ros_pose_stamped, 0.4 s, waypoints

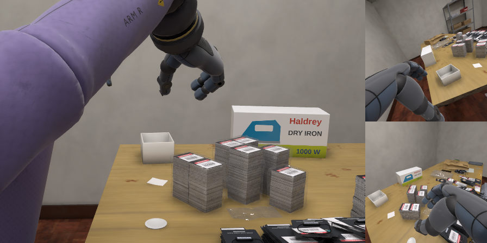R 350 -398 257, 22 60 -77, 91 -41 -6, 39, tips 17 13 105, 26 68 107, 7 68 107. L 573 156 198, -5 -34 -94, -79 58 -17, 83, tips 17 11 104, 26 -92 107, 7 -92 107. Camera -74 -767 326, 74 64 -21, 66 -75 1
right_pose: {position: {x: 0.3497, y: -0.3983, z: 0.2571}, orientation: {x: -0.796, y: -0.503, z: -0.269, w: 0.205}}
right_gripper: {position: 0.0389}
right_thumb: {thumb_x: 0.0168, thumb_y: 0.0131, thumb_z: 0.1055}
right_index: {index_x: 0.0263, index_y: 0.0676, index_z: 0.1065}
right_middle: {middle_x: 0.0072, middle_y: 0.0676, middle_z: 0.1065}
left_pose: {position: {x: 0.5730, y: 0.1560, z: 0.1982}, orientation: {x: 0.433, y: -0.885, z: 0.142, w: 0.099}}
left_gripper: {position: 0.0826}
left_thumb: {thumb_x: 0.0166, thumb_y: 0.0108, thumb_z: 0.1042}
left_index: {index_x: 0.0263, index_y: -0.0917, index_z: 0.1067}
left_middle: {middle_x: 0.0072, middle_y: -0.0917, middle_z: 0.1067}

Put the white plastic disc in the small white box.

right_pose: {position: {x: 0.3516, y: -0.3861, z: 0.2218}, orientation: {x: -0.721, y: -0.627, z: -0.236, w: 0.178}}
right_gripper: {position: 0.0392}
right_thumb: {thumb_x: 0.0170, thumb_y: 0.0129, thumb_z: 0.1054}
right_index: {index_x: 0.0263, index_y: 0.0678, index_z: 0.1066}
right_middle: {middle_x: 0.0072, middle_y: 0.0678, middle_z: 0.1066}
left_pose: {position: {x: 0.5675, y: 0.1832, z: 0.2129}, orientation: {x: 0.433, y: -0.885, z: 0.141, w: 0.099}}
left_thumb: {thumb_x: 0.0166, thumb_y: 0.0111, thumb_z: 0.1041}
left_index: {index_x: 0.0263, index_y: -0.0919, index_z: 0.1068}
left_middle: {middle_x: 0.0072, middle_y: -0.0917, middle_z: 0.1061}
